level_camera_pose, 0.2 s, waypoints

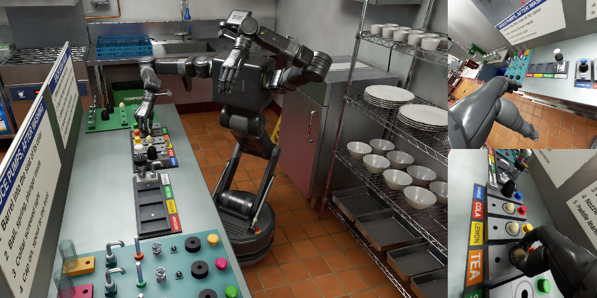R -359 744 1466, 0 100 0, -35 0 -94, 20, tips 15 29 124, 24 63 125, 6 65 125, -10 43 56, -22 41 51. L 27 430 1226, 0 100 0, 50 0 86, 96, tips 15 12 123, 21 -106 124, 4 -106 125, -13 -107 122, -28 -104 102. Base. Camera 1705, 1 50 87, 100 -2 0
R410686617500600500465500406020t500500500i500500500m500500500r500500500l500500500 L507608557500600500550500586096t500500500i500500500m500500500r500500500l500500500 B500500500

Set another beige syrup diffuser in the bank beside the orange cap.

R410690617500600500465500406006t503529489i498485495m499485494l501499501
